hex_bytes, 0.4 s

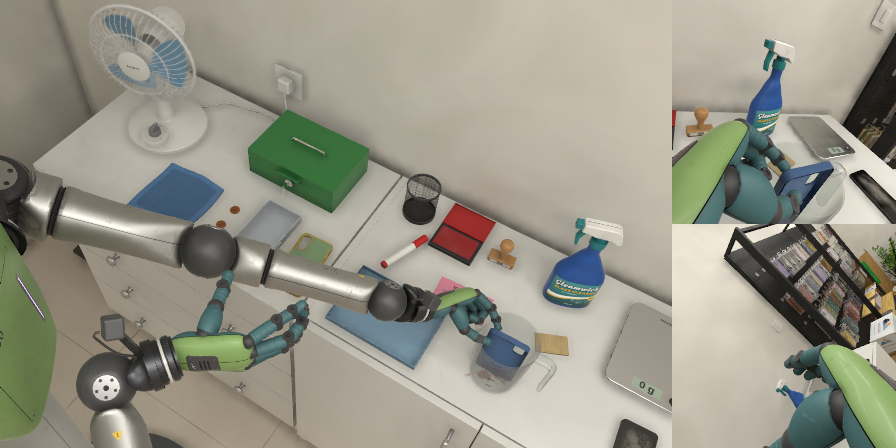R -72 764 457, 48 6 88, 88 -9 -47, 96, tips 15 -12 123, 21 106 124, 4 106 125, -13 107 122, -28 104 102. L 333 1112 590, 69 55 -47, -62 12 -77, 10, tips 16 -29 124, 16 -65 125, 6 -44 73, -10 -40 65, -21 -39 59. Camera 1270, 3 80 60, 100 -3 0

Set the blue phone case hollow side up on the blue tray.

80080080080080080000080080080080080080080080080080080080080080080081483A82383379D8E8F2E8007DB7FE7FE82380780080080080080180E800800800
